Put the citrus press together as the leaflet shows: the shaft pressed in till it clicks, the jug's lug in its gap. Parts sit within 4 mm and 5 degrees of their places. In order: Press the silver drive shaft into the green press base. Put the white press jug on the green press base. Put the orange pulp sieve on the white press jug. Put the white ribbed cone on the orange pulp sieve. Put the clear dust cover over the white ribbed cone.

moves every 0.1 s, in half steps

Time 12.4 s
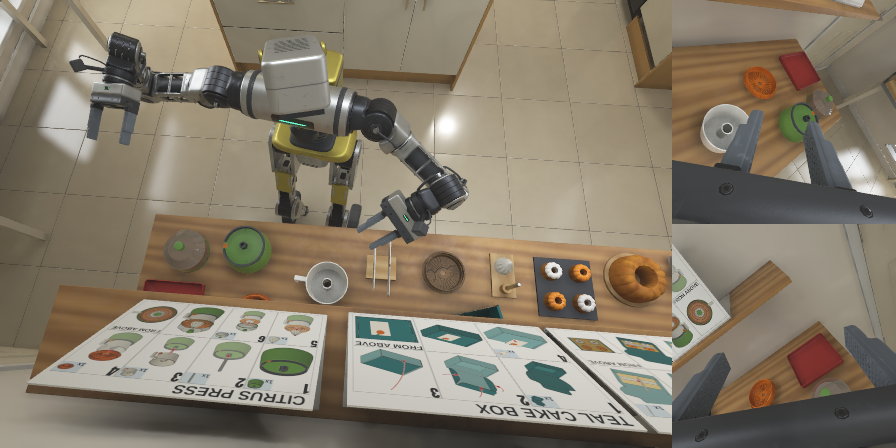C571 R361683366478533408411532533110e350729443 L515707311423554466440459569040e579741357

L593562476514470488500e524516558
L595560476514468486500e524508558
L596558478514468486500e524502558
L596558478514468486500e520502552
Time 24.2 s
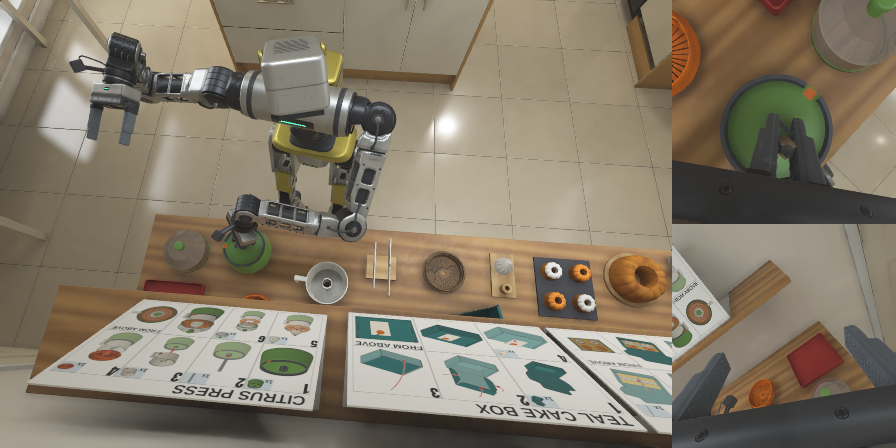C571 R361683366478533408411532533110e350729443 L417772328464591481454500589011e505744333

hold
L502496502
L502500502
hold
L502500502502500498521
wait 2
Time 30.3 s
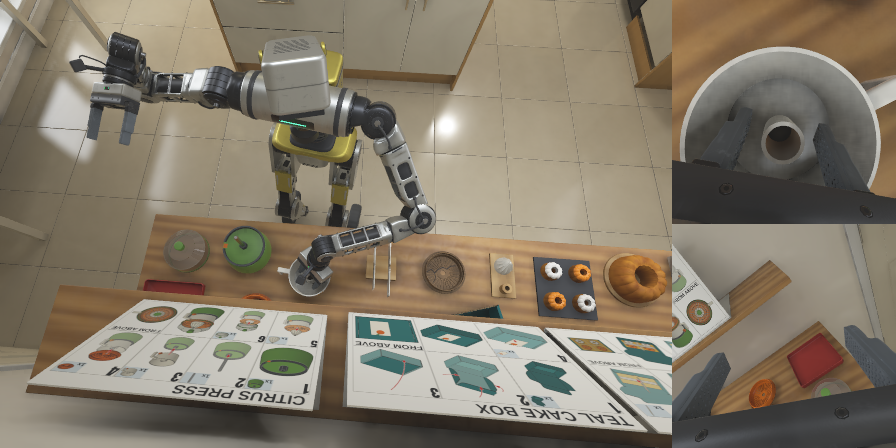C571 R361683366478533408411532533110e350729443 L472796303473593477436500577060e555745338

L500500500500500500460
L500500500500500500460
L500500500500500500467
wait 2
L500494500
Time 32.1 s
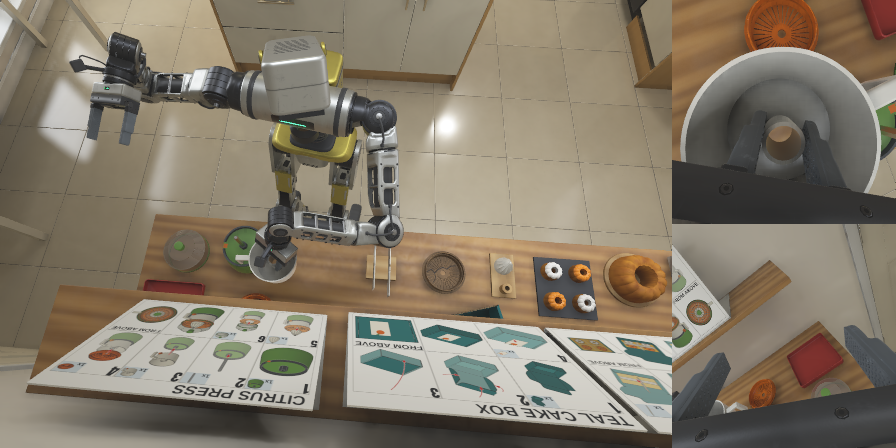C571 R361683366478533408411532533110e350729443 L447754308477593472424500564034e526732324

L425444527500486500500e426418479
L421460539500486502500e425422489
L421478551500488502500e421446502
L429490556500490500500
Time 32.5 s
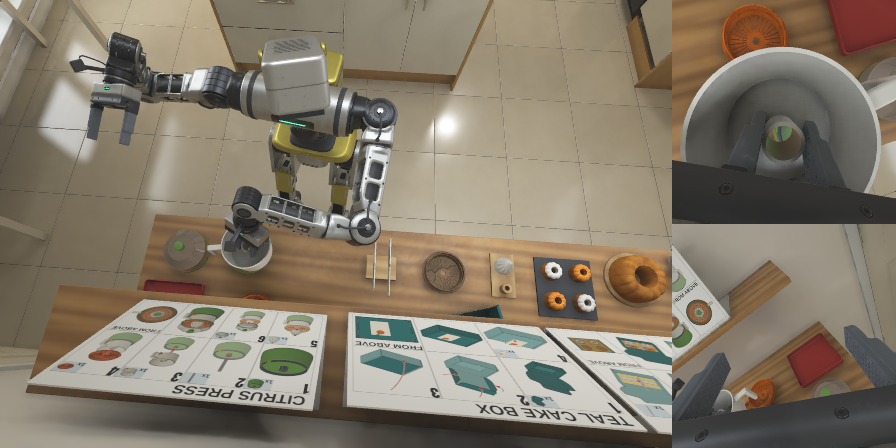C571 R361683366478533408411532533110e350729443 L430745316480593470417500556034e509716322

L437500555500490500500
L451504545e445480516
L467504531500496502500e468478509
L483502516e487488504
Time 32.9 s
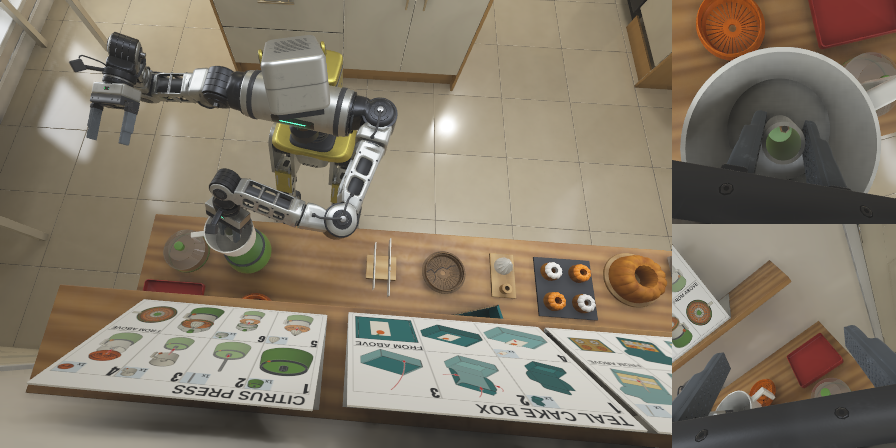C571 R361683366478533408411532533110e350729443 L420746325482593469414501552034e497712325

Le496496501
hold
hold
L500506500
L500514500502500498500
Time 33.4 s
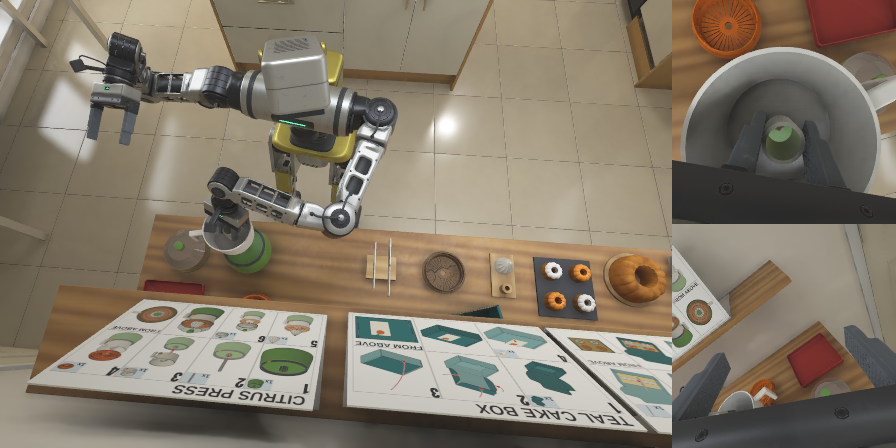C571 R361683366478533408411532533110e350729443 L419747327481593469414500551034e496712325

L500522500
L500526500
L500532500
L500542500
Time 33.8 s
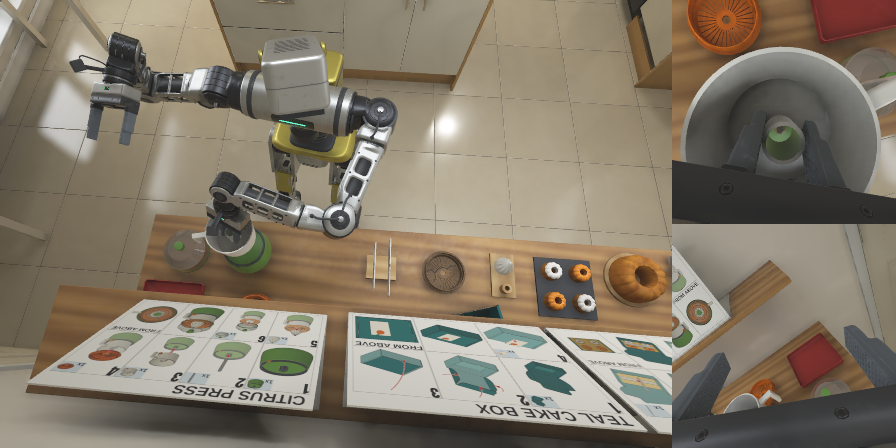C571 R361683366478533408411532533110e350729443 L418751327482594470414500551034e497715325

L500554500
L500562500
L502560502
L502550502
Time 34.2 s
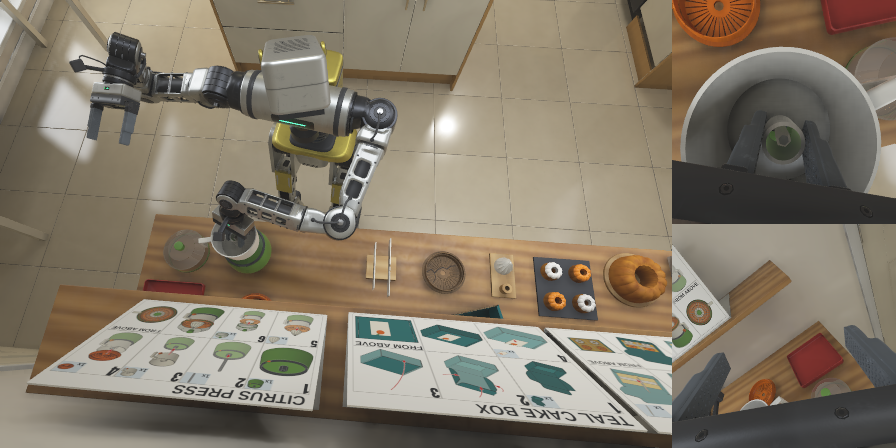C571 R361683366478533408411532533110e350729443 L419765327482594470414500551034e498721326

L500534500
L500522500
hold
L500502500
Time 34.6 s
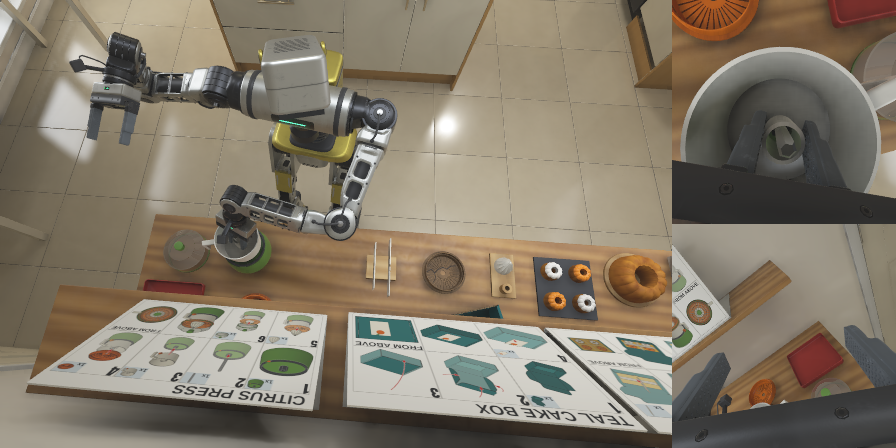C571 R361683366478533408411532533110e350729443 L419771327482594470414500551034e498724327

hold
hold
L498506502
L498516502498502500500
L498522500
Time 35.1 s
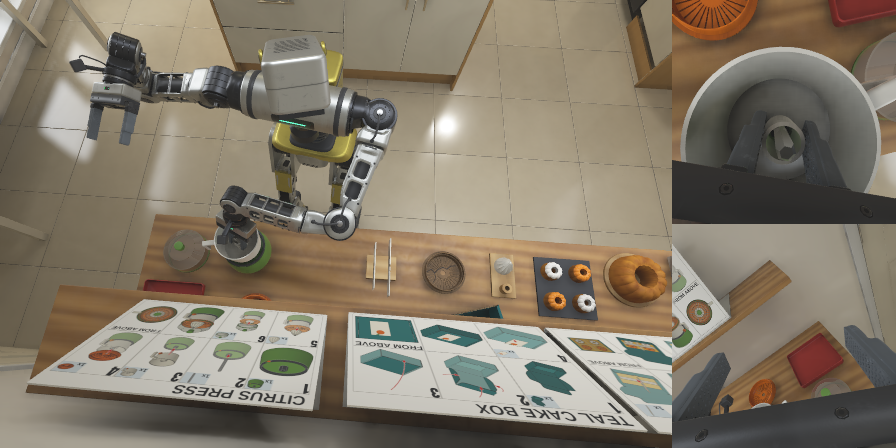C571 R361683366478533408411532533110e350729443 L418772327482594470414500551034e498725327

L500522500
L500520500
L500518500
L502516500
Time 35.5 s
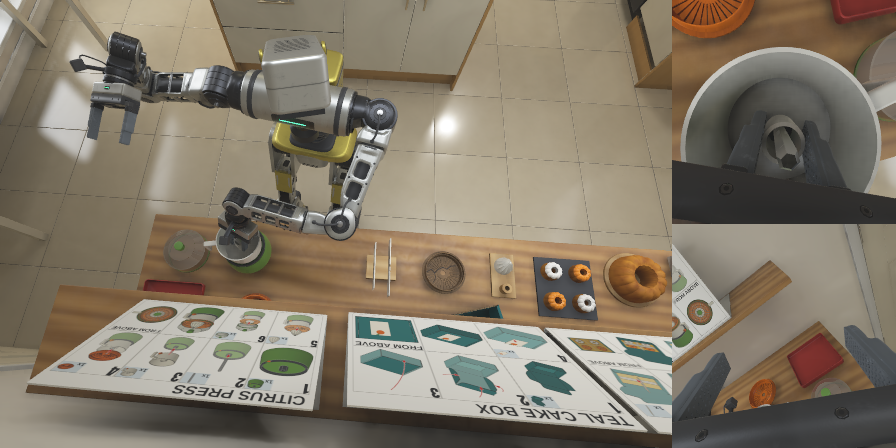C571 R362683366478533408411532533110e350729443 L418776327481593469414500552034e499727327

hold
hold
hold
L496500497
L496492497
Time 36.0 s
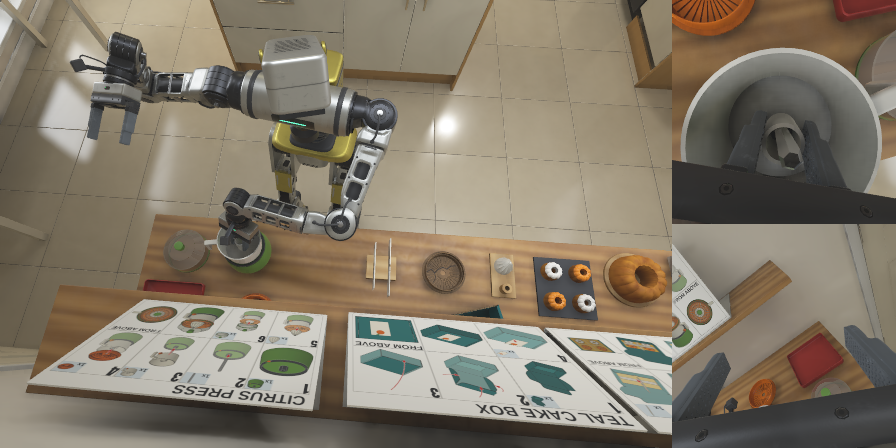C571 R361683366478533408411532533110e350729443 L419776327482593469414500552034e499727327

L496482497500504498500
L498478500500510502500
L498478500498516502500
L498482500498518502500
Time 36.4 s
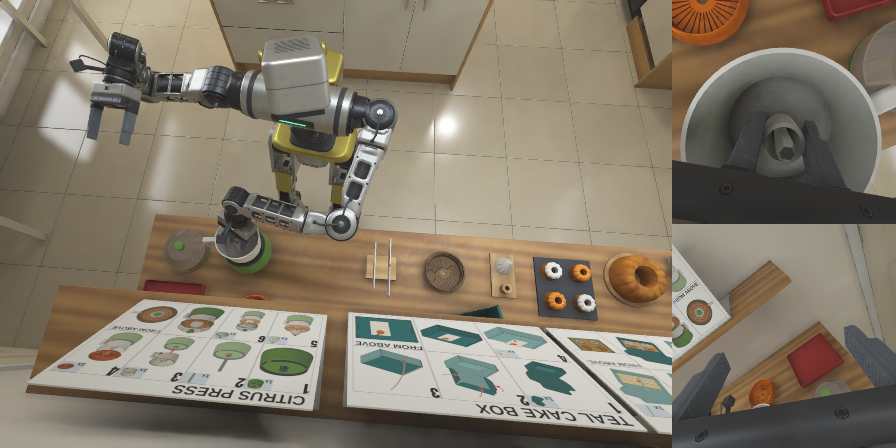C571 R361683366478533408411532533110e350729443 L418772327480593470419501559034e499725326

L498488500500516500500
L500494500502510500500
L500496500
hold
hold
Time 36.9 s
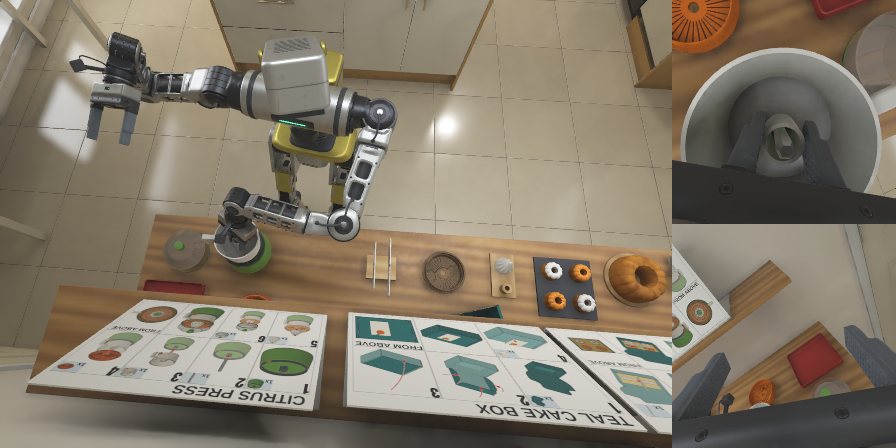C571 R361683366478533408411532533110e350729443 L418771327477593473423500564034e500724326

L500502502503500496500
L500504502505500495500
L500510500505500495500
L500516500505500497500
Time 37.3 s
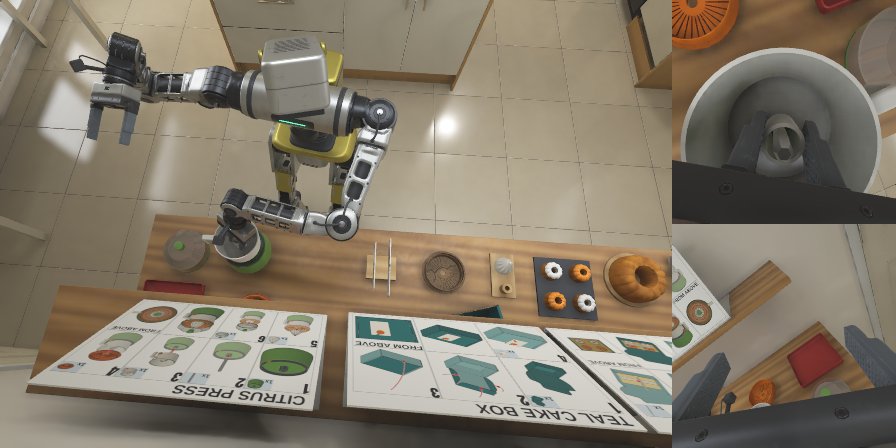C571 R361683366478533408411532533110e350729443 L418772327480595475423501564034e499724326

L500520500
L502520500
L502524500500500498500
L502530500
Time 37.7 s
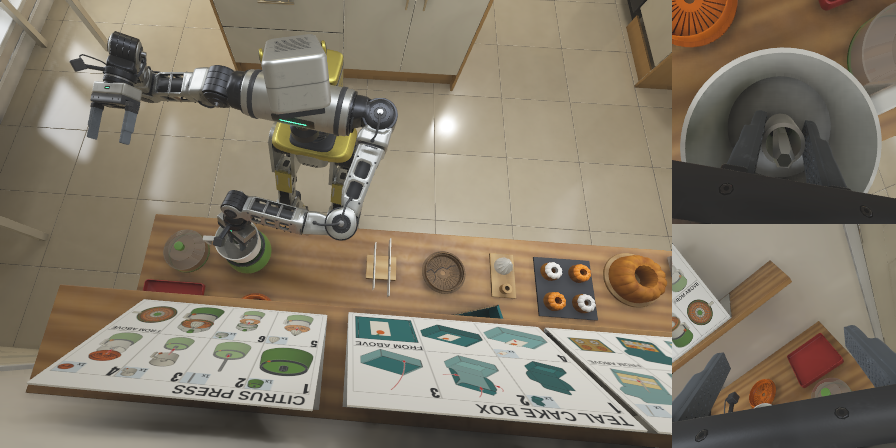C571 R362683367478533408411532533110e350729443 L418774327481595475423501564034e499724327

L502532500
hold
hold
hold
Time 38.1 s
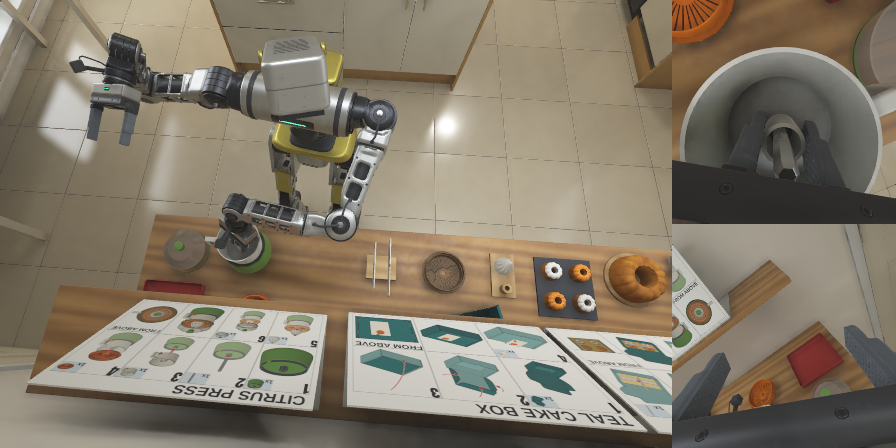C571 R361683366478533408411532533110e350729443 L418778327481595476423501564034e499726327

L500500500500500500516
hold
hold
hold
L500498500
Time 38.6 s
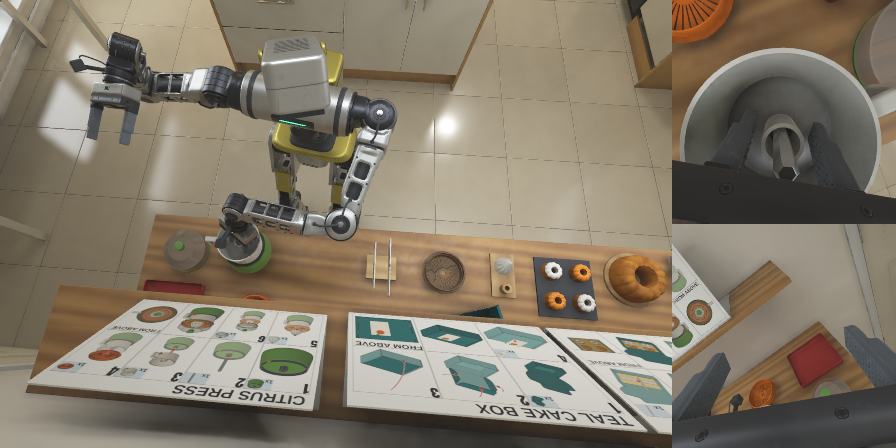C571 R361683366478533408411532533110e350729443 L418778327481595476423501564050e499726327

L500488500
L500474500
L500454500
L500436500
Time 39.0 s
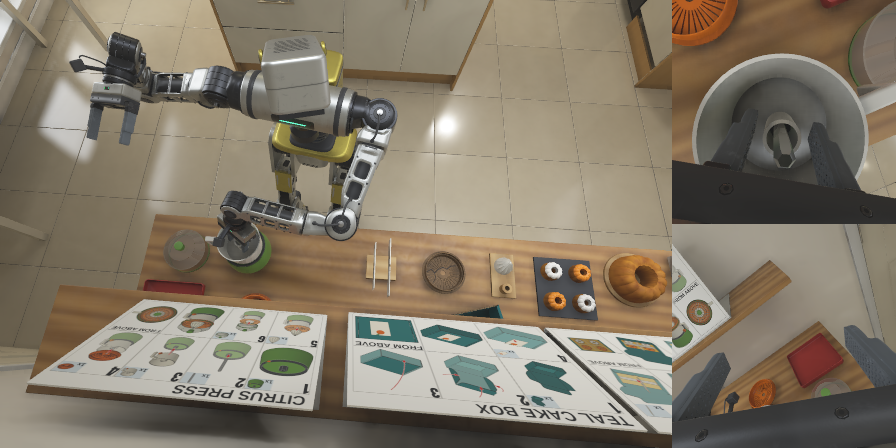C571 R361683366478533408411532533110e350729443 L418774327481595476423501564050e499724326

L500428500
L501430494
L512450463498496500500
L525472431498490502500
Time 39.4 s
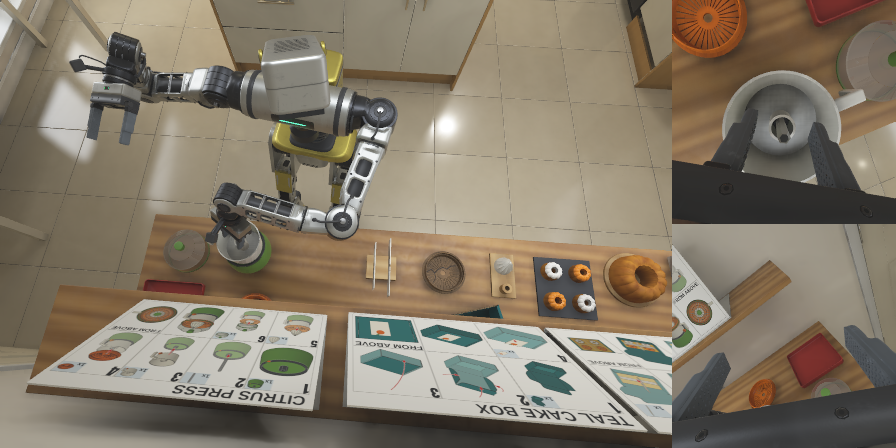C571 R361683366478533408411532533110e350729443 L418759326481595476423501564050e499716325

L536498412497486504500
L536518406495484503478
L538536409493484503500
L538544413493484503500
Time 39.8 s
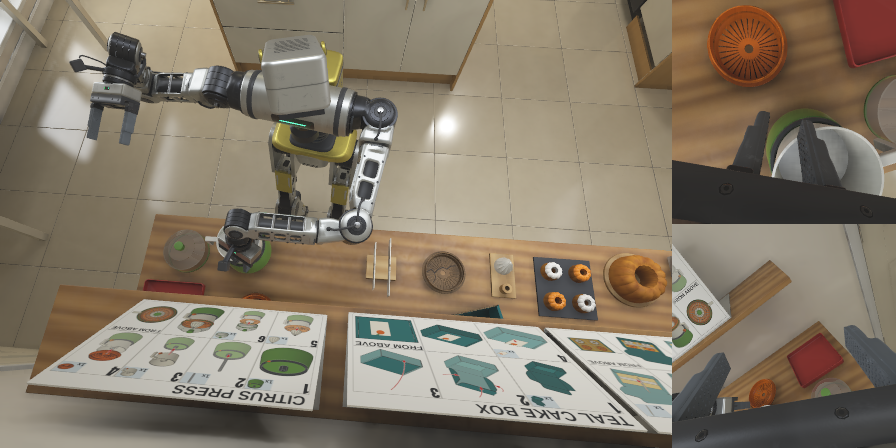C571 R361683366478533408411532533110e350729443 L427761304482594470416501554028e508717322

L539552417495484503500
L540558421495484503500
L540562425495484503500
L541562429495484503500
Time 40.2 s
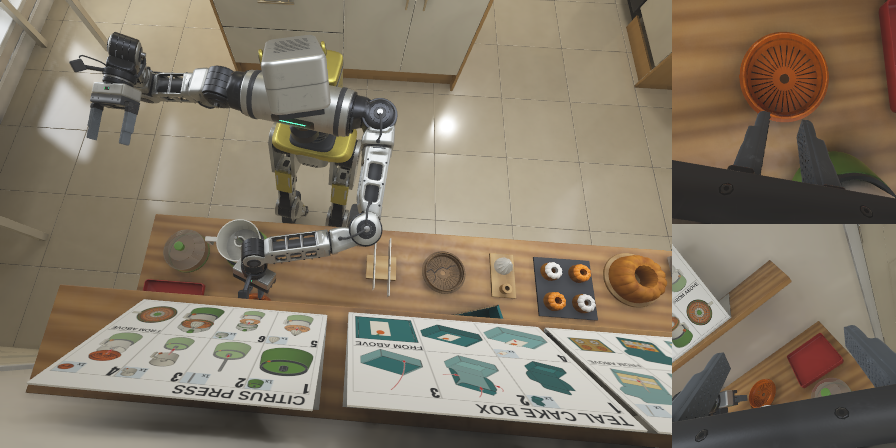C571 R361683366478533408411532533110e350729443 L435773286484592465410500543028e514722322

L540558435498486502500
L535552443498488502500
L524536459
L516522474
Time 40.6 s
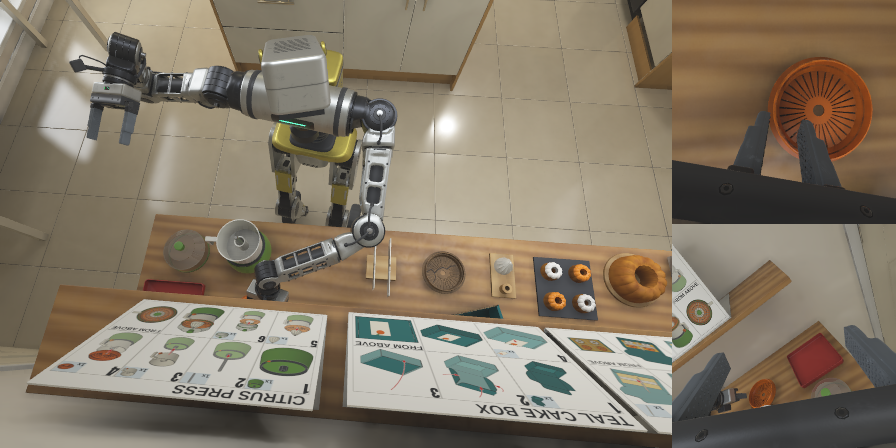C571 R361683366478533408411532533110e350729443 L443784274486592463406500535028e517727323

L508508487
L502502498500498500500
hold
hold
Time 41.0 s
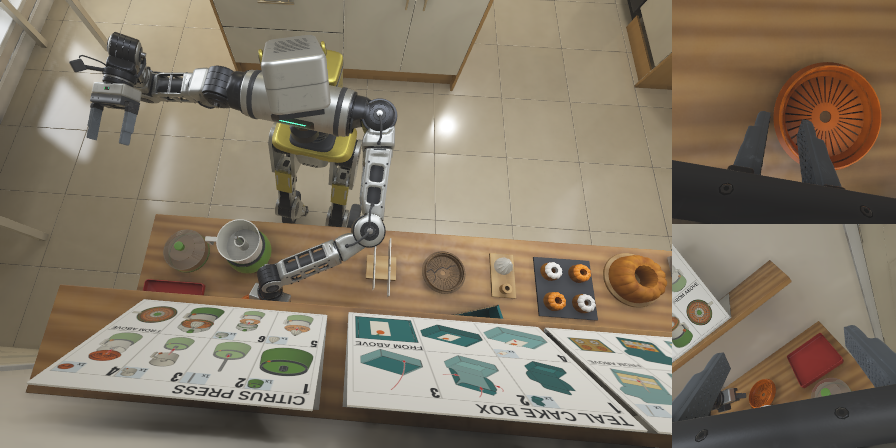C571 R361683366478533408411532533110e350729443 L444786273486592463406500535028e517727323

L497508495
L496520489
L496532485
L496540483498500500500
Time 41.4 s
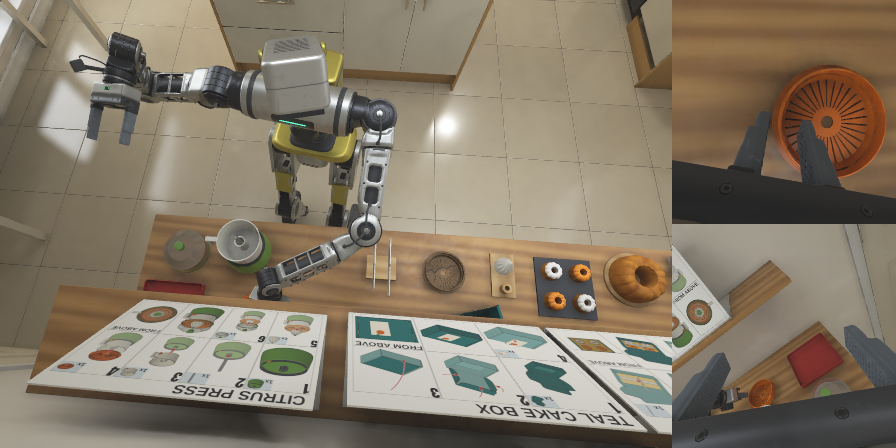C571 R361683366478533408411532533110e350729443 L443788271486592463406500535028e514729324

L496542487
L498538490
L497530493
L498520498
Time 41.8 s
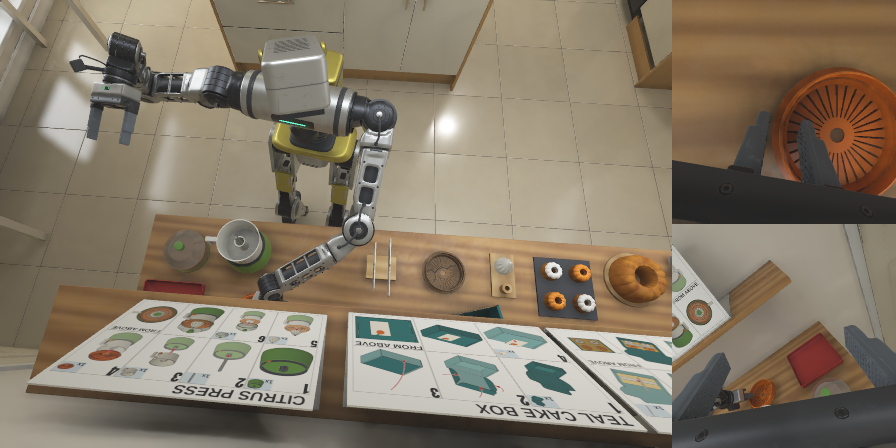C571 R361683366478533408411532533110e350729443 L443798268486592462406500535028e510732326

L500510500
hold
hold
hold
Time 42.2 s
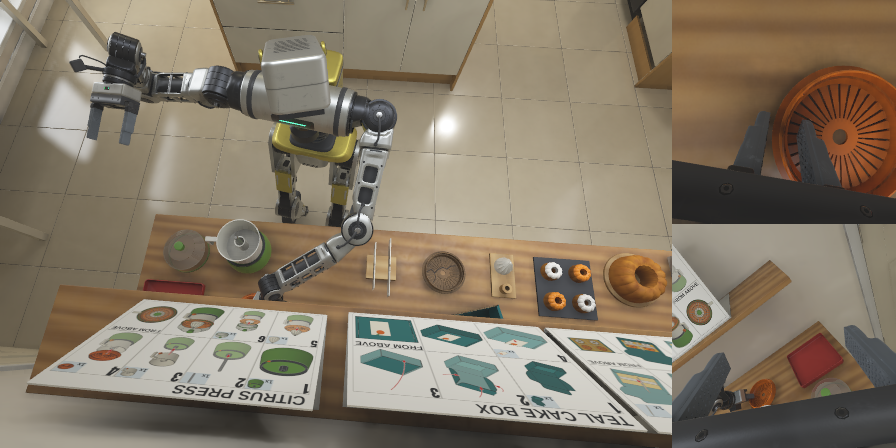C571 R361683366478533408411532533110e350729443 L443799268486591462406500535028e510733326

L500500500500500500472
hold
hold
hold
L500498500
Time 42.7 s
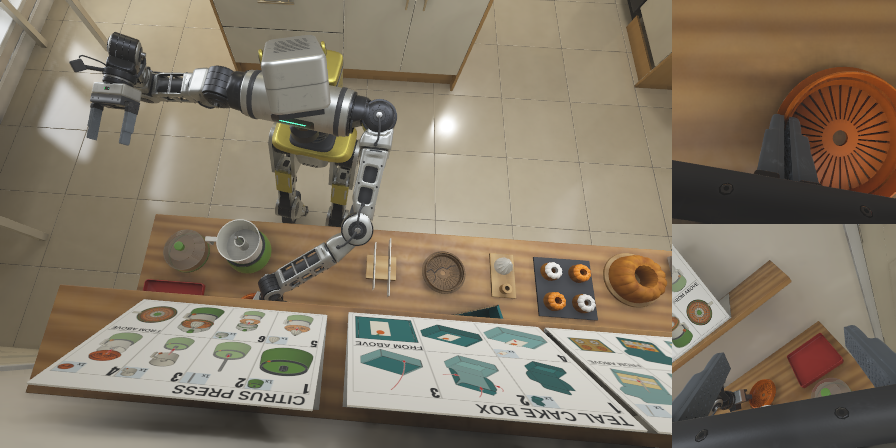C571 R361683366478533408411532533110e350729443 L443799268486591462406500535003e510733326

L500488500
L502476500
L509460509500502500500
L521448521
